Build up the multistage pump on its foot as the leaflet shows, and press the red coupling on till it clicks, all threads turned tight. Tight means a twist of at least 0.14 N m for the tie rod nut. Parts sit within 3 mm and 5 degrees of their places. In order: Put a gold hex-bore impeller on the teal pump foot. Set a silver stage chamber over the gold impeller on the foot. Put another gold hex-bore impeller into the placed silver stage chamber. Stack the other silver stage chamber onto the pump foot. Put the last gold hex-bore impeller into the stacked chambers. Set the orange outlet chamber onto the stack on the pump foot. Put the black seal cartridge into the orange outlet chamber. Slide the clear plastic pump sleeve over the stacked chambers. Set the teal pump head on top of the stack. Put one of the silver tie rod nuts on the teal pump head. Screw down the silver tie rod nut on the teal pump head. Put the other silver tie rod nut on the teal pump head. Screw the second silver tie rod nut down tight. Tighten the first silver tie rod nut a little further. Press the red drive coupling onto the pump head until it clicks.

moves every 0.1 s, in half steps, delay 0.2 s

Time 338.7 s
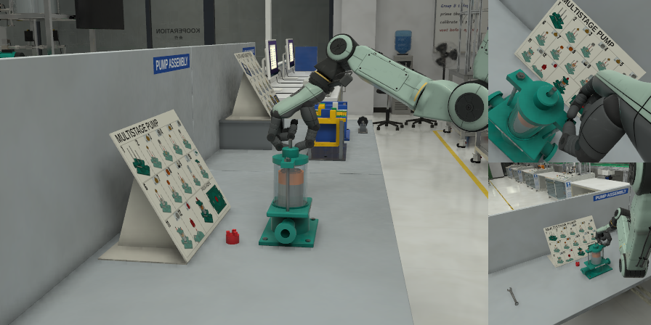C512 R528568608500600500400500499000t522541629i525568631m508553585r487549576e617536556

R500502500500502500500t501509496i501492495m500500499r500500499
R500502500500504500500
Rt502511495i502490495m500500499r500500499
R500502500500502500500
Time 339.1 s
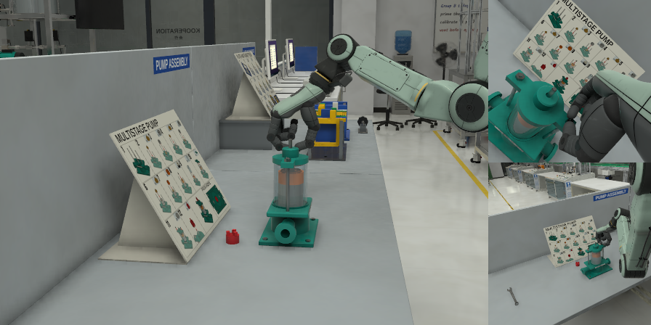C512 R528568608500600500400500501000t522541629i524568631m508553584r487549575e617536556

R500502500500504500500
Rt502512495i502489494m500500499r500500499
R500502500500504500500t502513494i502488493m500500498
hold
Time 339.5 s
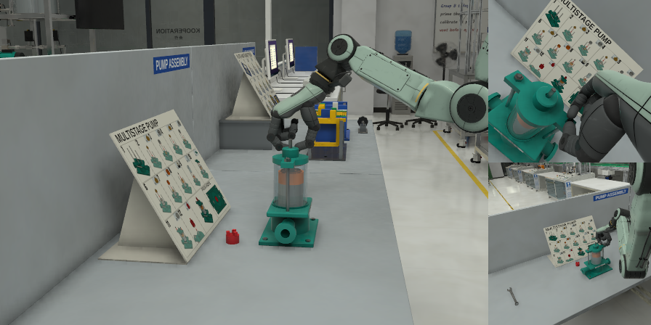C512 R528568608500600500400500503000t521541629i525568631m508553583r487549574e618536556

R500502500500504500500t503514493r500500499
R500502500500504500500i503487492
R499502502500504500500
R500502500500504500500t504516492i503486491m500500499r500501499
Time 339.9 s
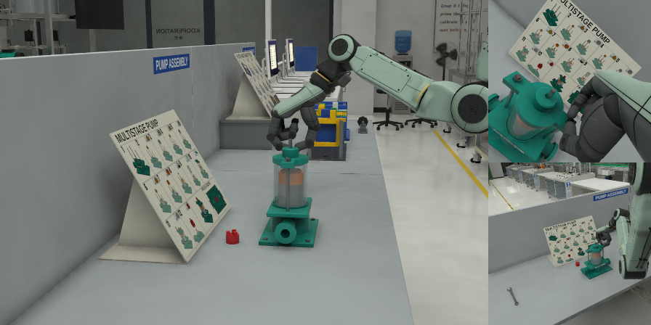C512 R528568608500600500400500506000t521542629i525568631m508553582r487549573e618537555

R500502500501504498500
R499502497501504498500t502516492i499485491
R498502496500504500500
R498502499500504500500t503517491i496485491m500501499r500500499
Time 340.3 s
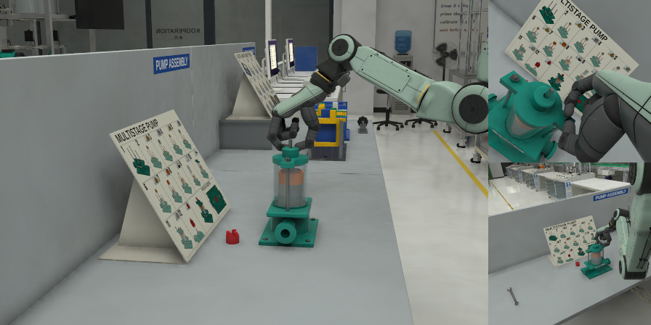C512 R528568608500600500400500510000t523542629i532567631m508553581r487550572e618537554

R497502501500506500500i498484490
R499502502t505518490m500500499
Rt506519489i503482488m500500499
hold
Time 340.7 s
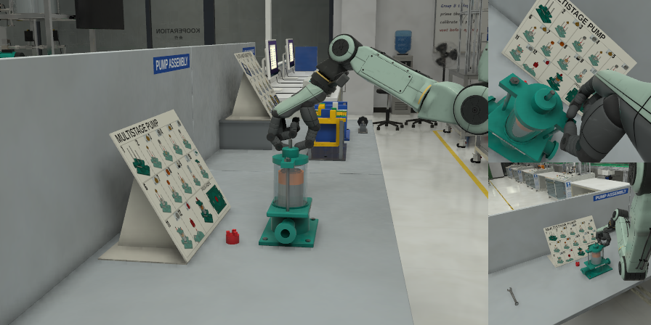C512 R528568608500600500401500513000t520542629i525568632m508553580r487550571e619537554

Rt507520489i504481488m500500499r500500499
Rt507521488i504481487
R501502503500506500500
R499502502500514500500t507522487i504480486m500500499
R499502502500518500500
R501502503500520500500t507523486i504479485r499501499
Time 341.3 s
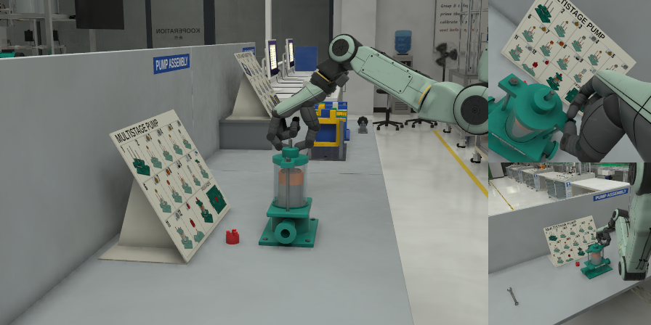C512 R528568608500600500401500514000t520542629i525568631m508553579r487550570e619537554

R501502503500520500500
R501502503501520498500t509524486i505478485m500501499r500501499
R501502503500518500500
R501502506500514500500t510525485i505477484r500500499
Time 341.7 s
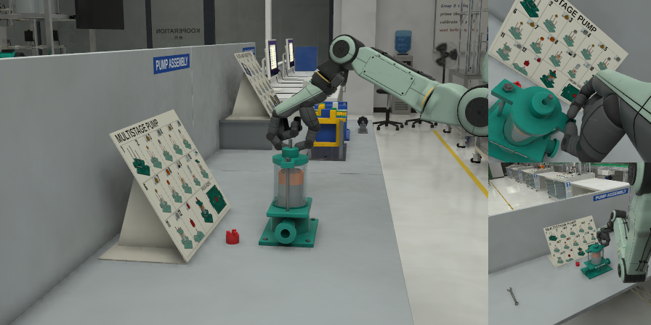C512 R528568608500600500404500529000t518542629i525568632m508553578r486551569e620538551

R501502506500510500500t510526484m500500499
R501502506502508501500
R501502506502508501500
R501502506500510500500
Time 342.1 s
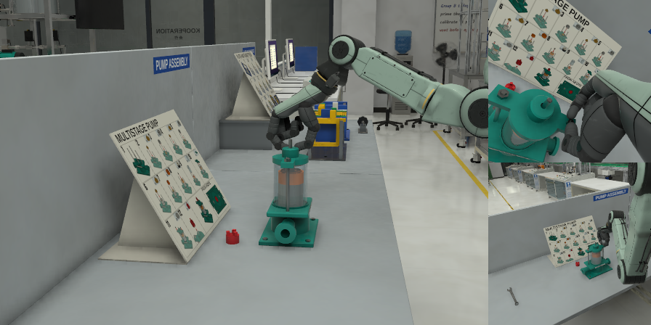C512 R528568608500600500407500536000t518542629i525568632m508554577r486551568e621538550

R501502506500510500500
R501502506501508498500t511527483i505477483r500501499
R501502506501508498500
R501502506500508500500
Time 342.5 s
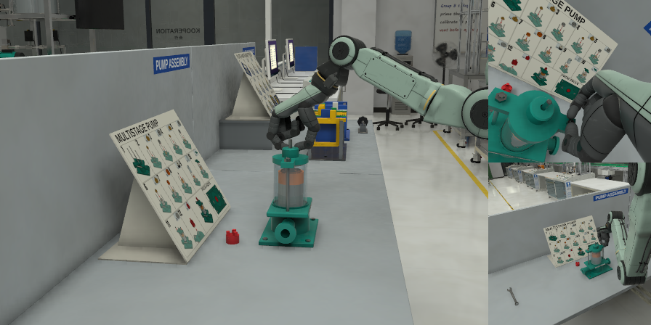C512 R528568608499600500409500541000t517542629i525568632m508554576r486551568e621539549

R501502506500508500500
R501502506500508500500
R501502506500508500500
Rt513527483
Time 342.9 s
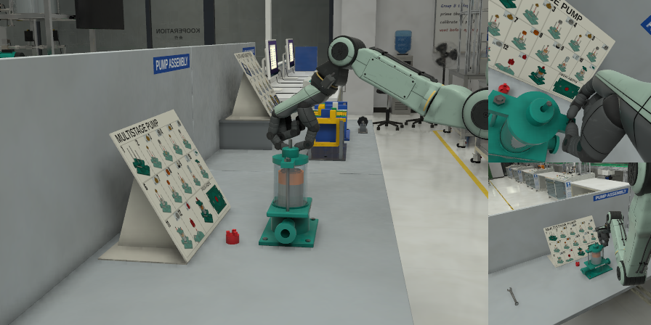C512 R528568607500600500411500545000t517542629i525568632m508554576r486552567e621539549

hold
hold
hold
hold
R501500503500500500500
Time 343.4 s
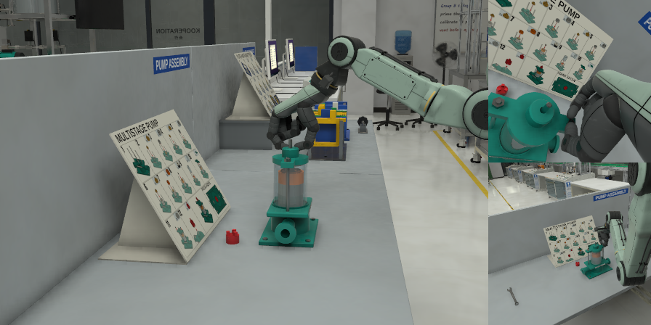C512 R528568607500600500412500547000t519542629i525568632m508554576r486552567e621539548

hold
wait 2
R500500500500500500500
hold
hold
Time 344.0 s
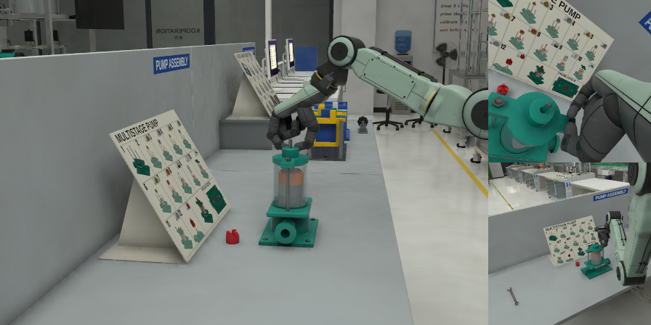C512 R528568607500600500411500546000t519542629i525568632m508554576r486552567e621539548

hold
R500500500500500500500
Rt512527483i505477484
hold
hold
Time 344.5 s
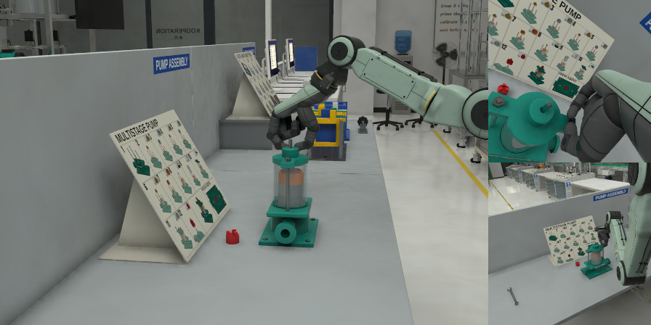C512 R528568607500600500411500546000t519542629i525568632m508554576r486552567e621539549

Rt509523487i504481487
Rt503509496i501492496
Rt499500500i500501500
Rt499499500
hold
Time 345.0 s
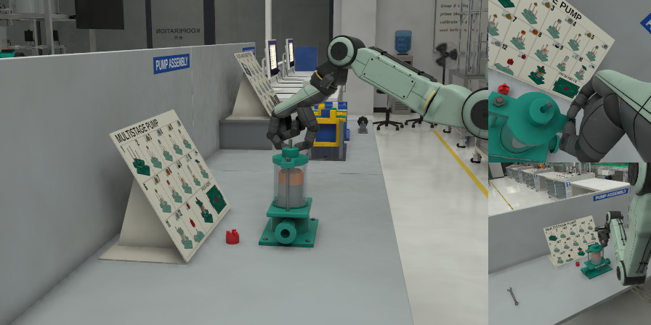C512 R528568607500600500411500545001t521541629i524568632m508554576r486552567e621539549

Rt500498500i500502500
Rt501497500i500505500m500499504r500498504
Ri499504499m500500507r500497507
Rt501500499m500500507r501497508
Rm500500507r500499507
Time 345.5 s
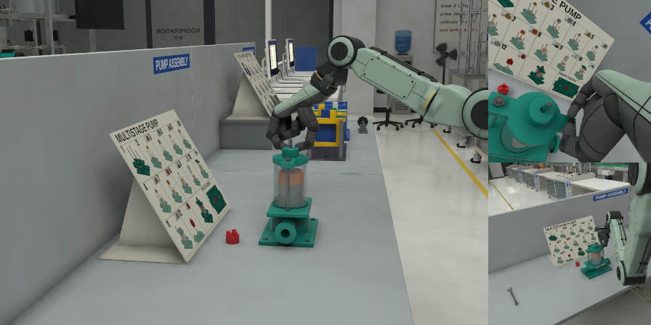C512 R528568607500600500411500546004t521539629i525571632m508554577r486552568e621539548

Rm500499506r500499505
Rm499500503
Rm499500502r500500502
Rm500500502
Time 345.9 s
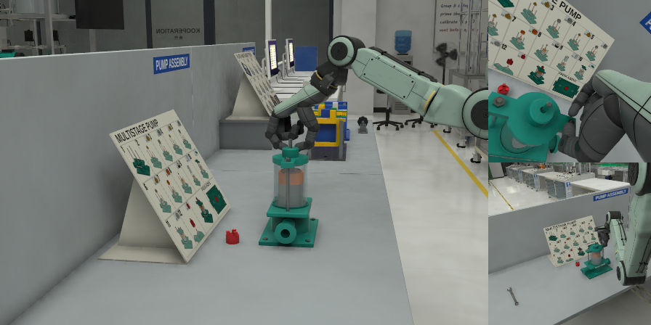C512 R528568607500600500411500546005t522539628i524574631m508553588r486548578e621539548

hold
R500498500t500499500i500501499
R501482503500504500500
R501462506i500501500
R500448500500498500500
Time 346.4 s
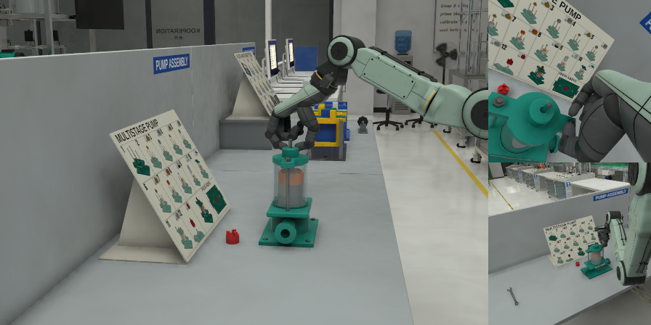C512 R528566608500600500412500547006t522539628i524574630m508553590r486549580e621539549

R500448493500490500500
R498462482500480500500
R494480472500470500500
R494492470500466500500
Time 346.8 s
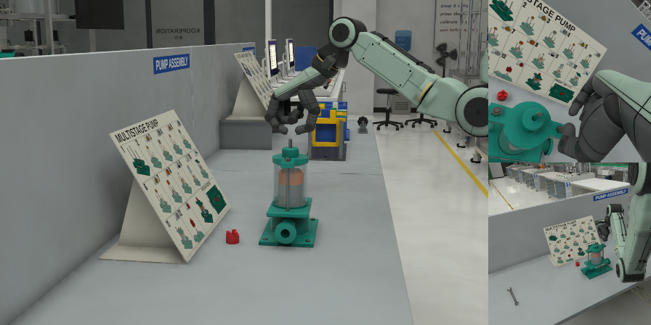C512 R527556606500600500408500540006t522539628i524575631m508553590r486549580e618538551

R494496470500466500500
R494498470498464499500
R495500468498464499500
R494502470497466501500
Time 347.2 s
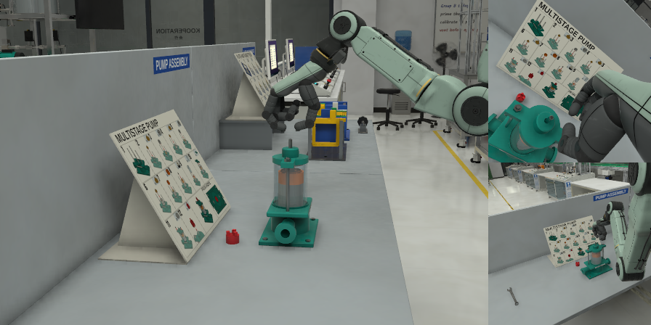C512 R526555599500600501401500514006t522539628i524575631m508553590r486549580e617537552

R494502470497466501500
R494502470500464500500
R494504470500464500500
R495504468498466499500
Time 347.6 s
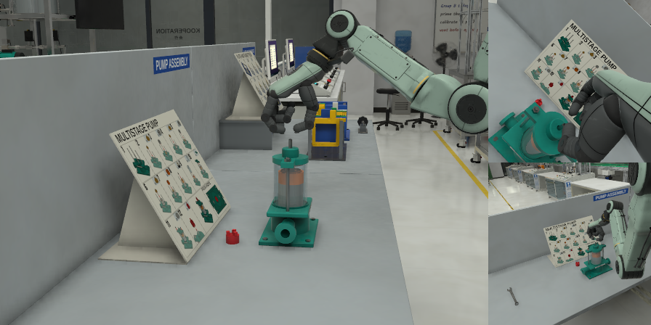C512 R525555593500600501400500491006t522539628i524575631m508553590r486549580e615536553

R495504468498466499500
R494508470500464500500
R494510470499464502500
R495516471497468501500
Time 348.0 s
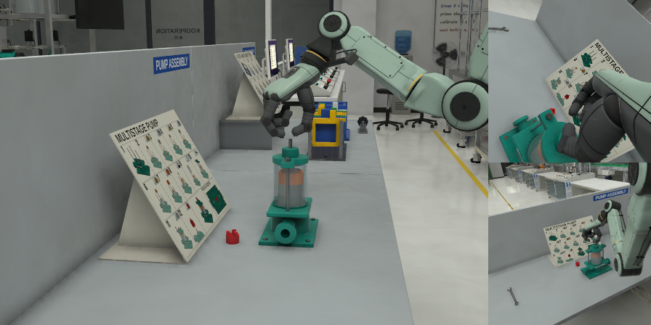C512 R524556586500600501407500464006t522539628i524575631m508553590r486549580e613535554

R496522473498470499500
R498532482500480500500
R498536492500490500500
R499526497
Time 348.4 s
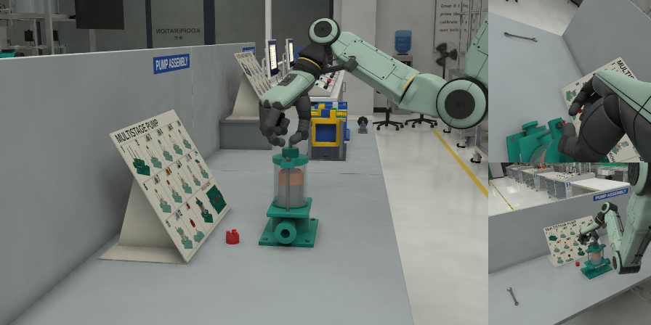C512 R522560580500600500418500443006t522539628i524575631m508553590r486549580e610534555

hold
hold
hold
R500504500500498500500
R502510501500494500500
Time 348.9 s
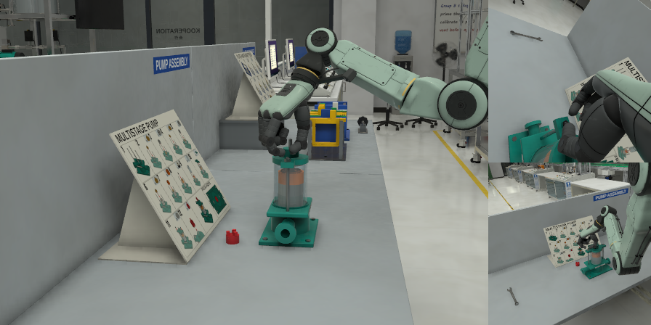C512 R522565579500600500420500441006t522539628i524575631m508553590r486549580e610535554

R502514501
R500514500
R500510500
hold
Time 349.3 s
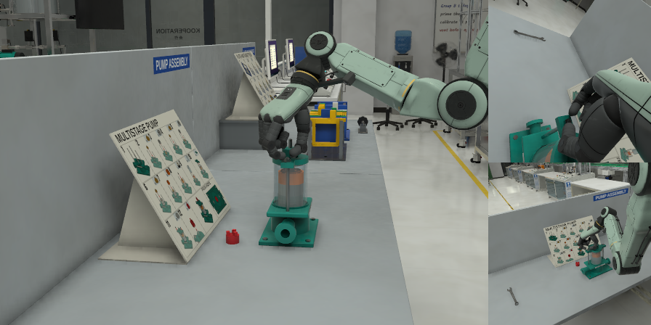C512 R522568579500600500421500439006t522539628i524575631m508553590r486549580e611535555

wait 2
Rt500503500i500496500
Rt500505500i500495500
Ri501495500
Ri501495500
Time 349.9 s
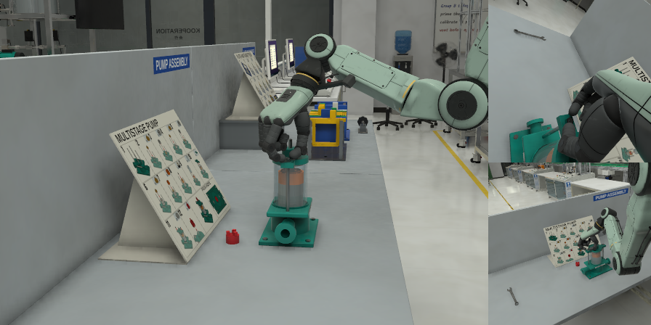C512 R522568579500600500421500439005t522539628i524574631m508553590r486549580e611535554

R498502499t501498500i501495500
Rt501503498i500496498m500500499
Rt502511494i502490493m500500497r500500497
Rt501510496i501493496m500499496
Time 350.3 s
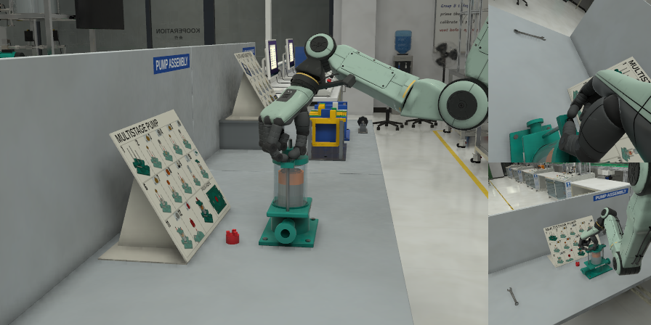C512 R522568579500600500421500439000t522541629i525569631m508553590r486549580e611535554

Rt501511495i501491495m500500496r500500496
R501500498500502500500t501511495m500500496r500500497
R501500498500504500500t502512495i502490495r500501497
R500502500500504500500i502489494m500500498
